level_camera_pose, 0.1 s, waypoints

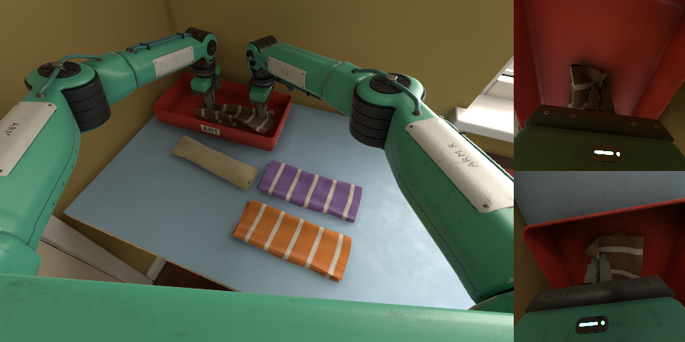R 19 556 634, 0 100 1, -31 1 -95, 4. L -156 556 677, 0 100 0, 33 1 94, 5. Base. Head 4 54. Camera 575, 0 81 58, 100 0 0
R505639408500600501469501405004 L461639419500600500533501594005 B500500500 E500500

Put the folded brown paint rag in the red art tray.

R505640409501600504468504405017 L461640420501600503533497594018 E501500
